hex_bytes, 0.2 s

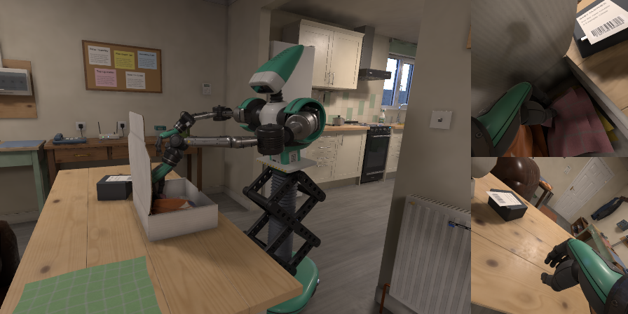R -370 275 1361, -15 99 -7, -90 -17 -41, 19, tips 15 30 124, 21 64 125, 4 64 125, -13 64 122, -28 66 109. L -277 359 917, 11 99 6, 87 -13 47, 0, tips 18 -43 125, 22 -56 127, 6 -53 127, -13 -47 122, -28 -49 109. Base. Camera 1205, 1 21 98, 100 -3 0

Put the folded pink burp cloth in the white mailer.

800800800800800800CC58008008008008008008008008008008008008008008007FF7D1817800800800FFF800800800800800800800800800800800800800800800800800800
